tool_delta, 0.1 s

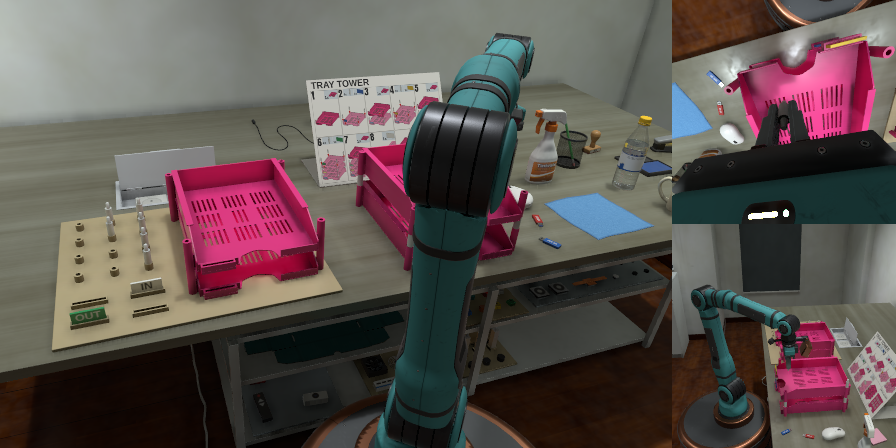R 349 497 1104, -1 100 0, -94 -1 -33, 14. Camera 734, 2 52 85, 100 -4 0

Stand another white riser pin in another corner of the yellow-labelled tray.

R518428508501501500486
